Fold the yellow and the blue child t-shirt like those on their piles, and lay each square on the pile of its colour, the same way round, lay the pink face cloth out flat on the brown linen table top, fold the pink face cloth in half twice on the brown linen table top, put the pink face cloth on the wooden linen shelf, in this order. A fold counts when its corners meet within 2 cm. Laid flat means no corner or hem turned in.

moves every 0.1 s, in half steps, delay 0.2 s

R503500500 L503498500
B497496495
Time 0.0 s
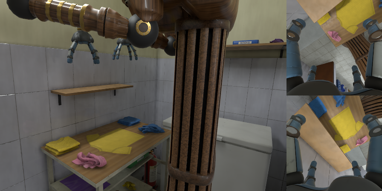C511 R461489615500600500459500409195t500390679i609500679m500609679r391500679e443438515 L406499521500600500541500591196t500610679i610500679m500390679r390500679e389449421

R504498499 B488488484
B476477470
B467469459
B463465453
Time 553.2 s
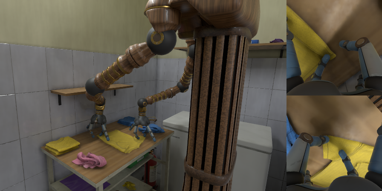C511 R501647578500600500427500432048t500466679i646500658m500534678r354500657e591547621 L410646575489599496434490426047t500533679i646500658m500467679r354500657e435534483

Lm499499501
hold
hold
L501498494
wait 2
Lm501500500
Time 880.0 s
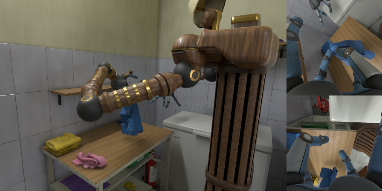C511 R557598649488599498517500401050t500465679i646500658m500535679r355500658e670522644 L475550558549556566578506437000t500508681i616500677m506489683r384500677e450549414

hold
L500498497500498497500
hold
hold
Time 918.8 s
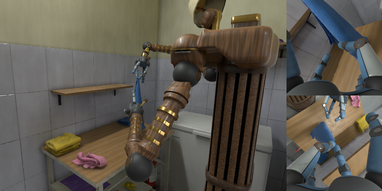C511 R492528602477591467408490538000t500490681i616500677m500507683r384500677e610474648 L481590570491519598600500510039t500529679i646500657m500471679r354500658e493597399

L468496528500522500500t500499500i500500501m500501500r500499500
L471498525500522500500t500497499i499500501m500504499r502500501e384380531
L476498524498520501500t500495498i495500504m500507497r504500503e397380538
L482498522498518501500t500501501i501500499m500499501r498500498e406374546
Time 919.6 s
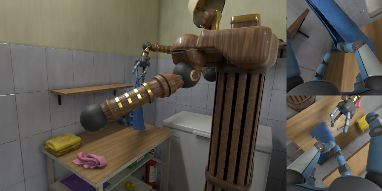C511 R492528602477591467408490538000t500490681i616500677m500507683r384500677e610474648 L471590583516520597599500484029t500524678i644500659m500476678r357500660e453556412

L512506534
L512508531i501500500
L512504521
L506500508
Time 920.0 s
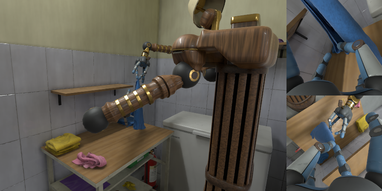C511 R492528602477591467408490538000t500490681i616500677m500507683r384500677e610474648 L473592591516520597599500483032t500525679i646500657m500474679r354500657e454562420

hold
hold
hold
hold
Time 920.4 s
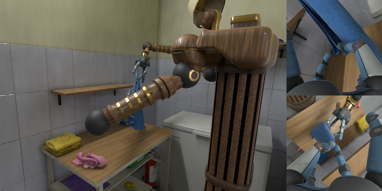C511 R492528602476591467408490538000t500490681i616500677m500507683r384500677e610474648 L474592592516520597599500484032t500525679i646500657m500474679r354500657e455565421

hold
hold
hold
hold
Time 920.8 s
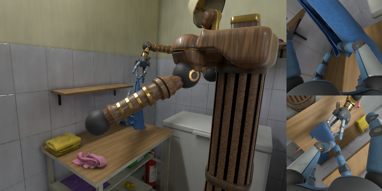C511 R492528602477591467408490538000t500490681i616500677m500507683r384500677e610474648 L474592592516520597599500484032t500525679i646500657m500474679r354500657e455565421

hold
hold
hold
hold
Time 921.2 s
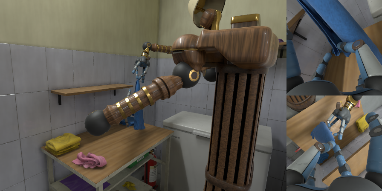C511 R492528602477591467408490538000t500490681i616500677m500507683r384500677e610474648 L474592592516520597599500484032t500525679i646500657m500474679r354500657e455565421

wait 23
L502500506t500495500m500505500
L501502514
L501504520t500495500m500506500
L501502517t500495500m500506500
L503500510t500495500m500506500
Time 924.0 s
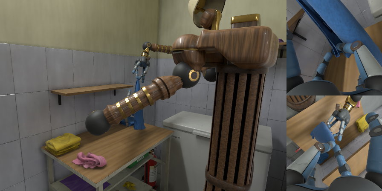C511 R492528602477591467408490538000t500490681i616500677m500507683r384500677e610474648 L474593595516520597599500484023t500521679i646500657m500479679r354500657e454565424

L501498502t500495500m500506500
Lt500495500m500506500
Lt500495500m500506499
Lt500495500m500507499
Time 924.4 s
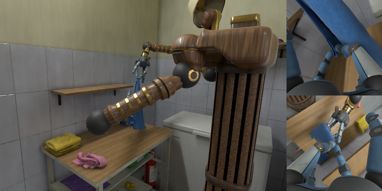C511 R492528602476591467408490538000t500490681i616500677m500507683r384500677e610474648 L474593596516520597599500484010t500515679i646500657m500485680r354500657e454566425

Lt500495499m500506499
Lt500494500m500506500
Lt500494500m500507502
Lt500494499m500508500
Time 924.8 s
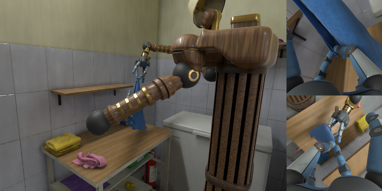C511 R492528602477591467408490538000t500490681i616500677m500507683r384500677e610474648 L474593596516520597599500484000t500510680i646500657m500490680r354500657e454566425

Lt500494499m500508498
Lt500492495i498500501m500513494r502500502
Lt500488493i495500505m500519491r507500506
Lt500487492i492500506m500522489
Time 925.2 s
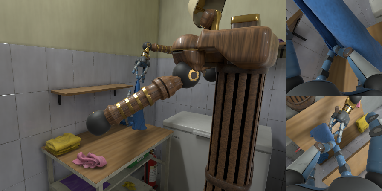C511 R492528602476591467408490538000t500490681i616500677m500507683r384500677e610474648 L474593596516520597599500484000t500509682i645500658m500490684r354500657e454566425

Li492500506r508500506
Li492500506r508500506
Li492500506r508500506
Li492500505r508500505
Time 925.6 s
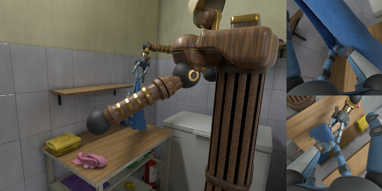C511 R492528602476591467408490538000t500490681i616500677m500507683r384500677e610474648 L474593596516520597599500484000t500510682i637500665m500493682r363500665e454566425

L500498490i492500505r508500505
L497496480i492500505r508500505
L495492471i492500505r508500505
L495492468500502500500i491500505r509500505
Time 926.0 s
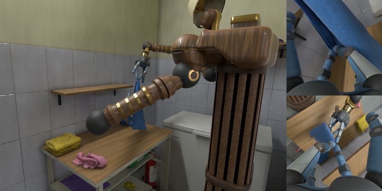C511 R492528602476591467408490538000t500490681i616500677m500507683r384500677e610474648 L473593594516520597599500484000t500510682i627500671m500493682r373500671e454565423

L494494469
L495494471i495500502r505500502
L495494471i496500502r504500502
L494492469
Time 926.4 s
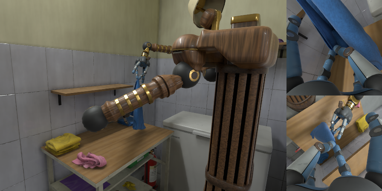C511 R492528602476591467408490538000t500490681i616500677m500507683r384500677e610474648 L472592588516520597599500483000t500510682i619500676m500493682r381500676e452558418

L497494477r502500501
hold
hold
L503498500
